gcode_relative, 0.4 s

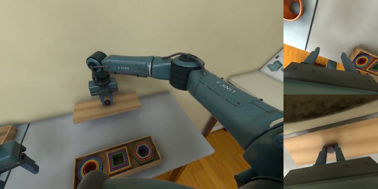R 555 -6 88, 4 2 -100, 0 -100 -2, 25. L 321 266 104, 0 0 -100, 17 -98 0, 70. Base. Camera 109 -27 504, 71 -24 -66, -32 -95 0

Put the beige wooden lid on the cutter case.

T1 G91 G1 X-66.9 Y0.8 Z6.9 A0.0 B0.0 C0.0 S1.3
